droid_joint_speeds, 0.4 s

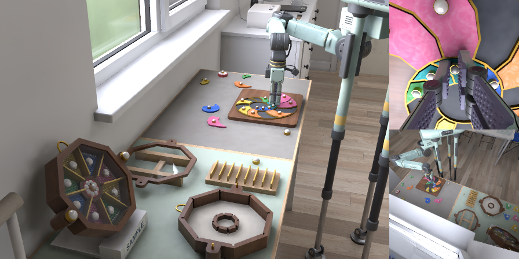R joints -13 96 -83 133 -80 91 -88, 283 340 41, 0 0 -100, -82 58 0, 9. Torso joints 572. Base. Camera -1047 1415 756, 79 -42 -45, -47 -88 0

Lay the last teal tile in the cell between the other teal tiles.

[0.00, 0.00, 0.00, 0.00, 0.01, 0.00, 0.00, 0.80, 0.000, 0.000, 0.000, 0.000]
